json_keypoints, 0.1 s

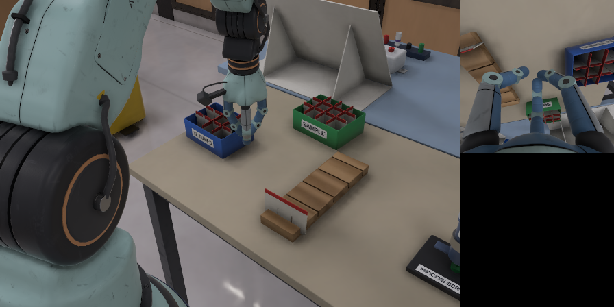R 460 201 119, 3 4 -100, 71 70 5, 12, tips 0 -24 146, 8 4 147, -7 4 146. Camera -101 -343 644, 55 59 -60, 70 -72 -6
{"arm": {"points": [455.8, 196.2, 238.8, 448.4, 190.3, 118.1, 470.9, 212.6, 119.8], "thumb": [0.0, -24.2, 146.5], "index": [7.8, 4.1, 147.2], "middle": [-7.4, 4.4, 146.2]}}

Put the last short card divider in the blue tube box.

{"arm": {"points": [440.9, 158.4, 238.9, 431.8, 152.9, 118.3, 457.0, 171.0, 119.6], "index": [7.4, 4.1, 147.0], "middle": [-6.8, 4.0, 146.3]}}
